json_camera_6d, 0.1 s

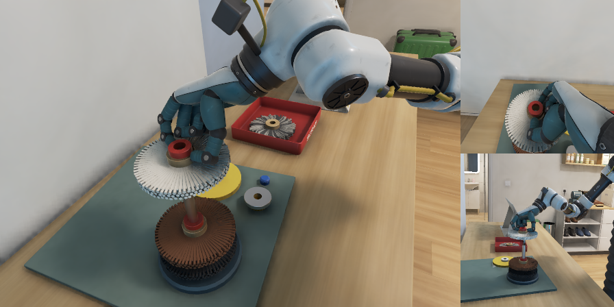R -67 5 402, -32 93 20, -75 -37 54, 21, tips 17 22 107, 17 70 108, 6 45 62, -10 42 56, -22 42 51. Base. Camera 1250, -6 -78 -62
{"arm": {"position": [-0.067, 0.005, 0.402], "rotation": [-0.579, -0.020, -0.815, -0.752, -0.373, 0.544], "gripper": 0.021, "thumb": [0.017, 0.022, 0.107], "index": [0.017, 0.070, 0.108], "middle": [0.006, 0.045, 0.062], "ring": [-0.010, 0.042, 0.056], "little": [-0.022, 0.042, 0.051]}, "base": [0.000, 0.000, 0.000]}

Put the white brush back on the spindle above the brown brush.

{"arm": {"position": [-0.068, 0.019, 0.398], "rotation": [-0.579, -0.021, -0.815, -0.752, -0.372, 0.544], "gripper": 0.006, "thumb": [0.018, 0.038, 0.100], "index": [0.020, 0.055, 0.101], "middle": [0.006, 0.045, 0.063], "ring": [-0.011, 0.042, 0.057], "little": [-0.021, 0.042, 0.051]}, "base": [0.000, 0.000, 0.000]}
